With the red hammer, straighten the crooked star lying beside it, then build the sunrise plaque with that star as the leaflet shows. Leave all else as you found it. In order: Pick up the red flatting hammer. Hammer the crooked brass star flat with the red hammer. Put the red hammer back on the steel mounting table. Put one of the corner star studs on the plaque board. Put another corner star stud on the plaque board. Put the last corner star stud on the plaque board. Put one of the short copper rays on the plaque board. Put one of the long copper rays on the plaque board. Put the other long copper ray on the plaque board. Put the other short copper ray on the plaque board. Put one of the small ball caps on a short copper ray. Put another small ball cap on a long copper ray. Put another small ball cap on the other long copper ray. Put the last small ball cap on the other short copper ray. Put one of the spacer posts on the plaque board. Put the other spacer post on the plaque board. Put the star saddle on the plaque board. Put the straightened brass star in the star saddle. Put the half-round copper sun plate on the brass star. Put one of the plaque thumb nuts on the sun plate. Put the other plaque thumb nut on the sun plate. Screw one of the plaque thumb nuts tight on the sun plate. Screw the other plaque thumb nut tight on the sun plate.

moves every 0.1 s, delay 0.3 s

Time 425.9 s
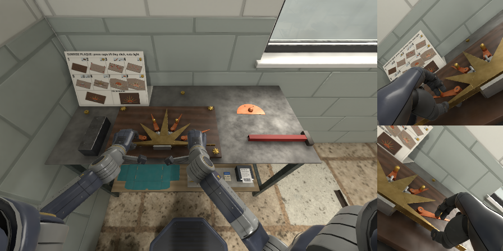C553 R505652339497593536493464593035t515522624i524572626m506572625r490540566l479540559e553633234 L434649339498592540501540408019t515470625i524436625m506436625r490460566l478461560e386606233 E500553

R562501500495489499500
R562501500496488499500
R561502501496488498500
R561501501496488498500
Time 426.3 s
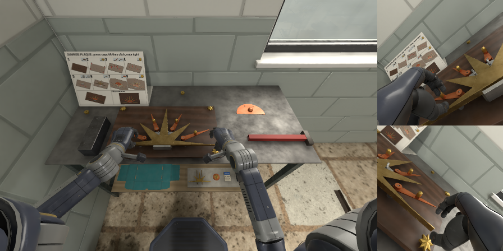C553 R532653340493596528478472593039t515520624i524574626m506574625r490540566l479540559e551632228 L434648339498592540501540408019t515470625i524436625m506436625r490460566l478461560e385606234 E500553

R561501500495488498500
R561501500495488498500
R561502501495488497500
R561502500495489497500
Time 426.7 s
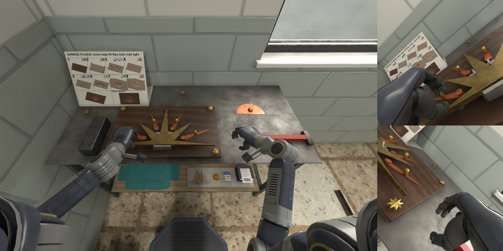C553 R559654340491598520461478590039t515520624i524574626m506574625r490540566l479540559e545634243 L434648339498592540501540408019t515470625i524436625m506436625r490460566l478461560e385606234 E500553

R562502500495489497500
R562501500496488496500
R561501500496488496500
R561501500496489496500
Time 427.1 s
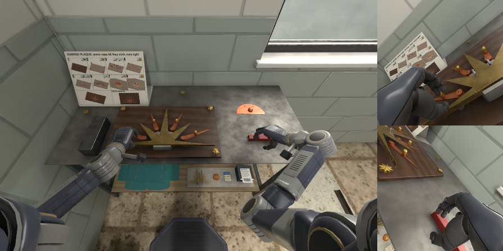C553 R586655340491599512446486583039t515520624i524574626m506574625r490540566l479540559e552628268 L434648339498592540501540408019t515470625i524436625m506436625r490460566l478461560e385606233 E500553

R560502500496490496500
R556502500496490496500
R549501500497491496500
R537500500498493497500
